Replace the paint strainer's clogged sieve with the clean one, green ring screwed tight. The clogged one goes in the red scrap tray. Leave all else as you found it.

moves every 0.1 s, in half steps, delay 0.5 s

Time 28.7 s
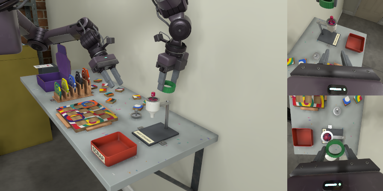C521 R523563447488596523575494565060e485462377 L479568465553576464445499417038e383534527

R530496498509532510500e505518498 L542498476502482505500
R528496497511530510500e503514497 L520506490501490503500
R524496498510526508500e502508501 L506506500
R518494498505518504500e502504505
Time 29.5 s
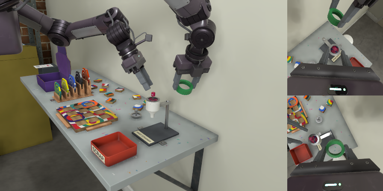C521 R537562445489590543597500525060e486467372 L507565449552585489480500402038e411524503

hold
hold
hold
hold
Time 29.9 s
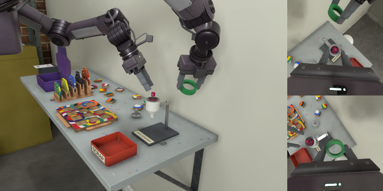C521 R540562445491588546599502516060e486466372 L507565450552585489480500402038e411524502

R496496501 L494496500
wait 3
L500504500
L504514499
L510522497
L514526496
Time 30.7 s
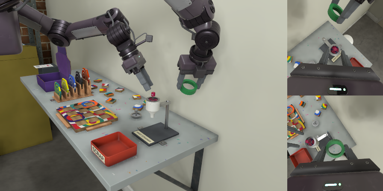C521 R540562445491588546599502516060e485466372 L506565449552585489480500402038e411524503

L512522496
L507514498
L501506498
hold
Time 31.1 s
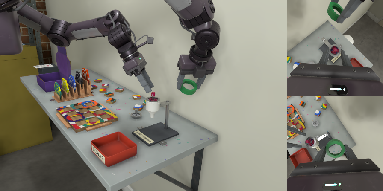C521 R540562445491588546599502516060e485466372 L508567449552585489480500402038e411524502

L496498501
L497498501500500500470
L497498501
hold
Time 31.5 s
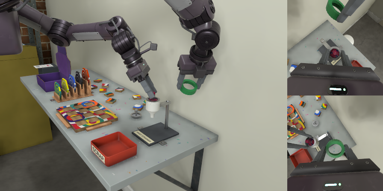C521 R540562445491588546599502516060e485466372 L511572449552585489480500402038e412524501

hold
hold
hold
hold
L494498498501500498495
